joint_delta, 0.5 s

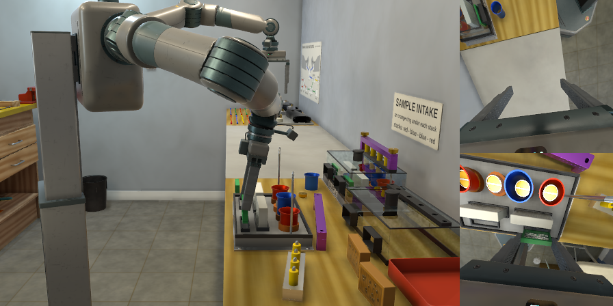R joints 51 79 -79 133 77 -78 -103, 324 -384 102, -18 7 -98, -40 -92 0, 79. L joints 111 28 -123 66 116 -78 93, 750 275 327, 0 0 -100, -89 46 0, 128. Torso joints 864. Base. Camera -164 -1388 483, 39 89 -22, 92 -40 0

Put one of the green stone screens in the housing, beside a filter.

R480489490478482522492494 B500500500
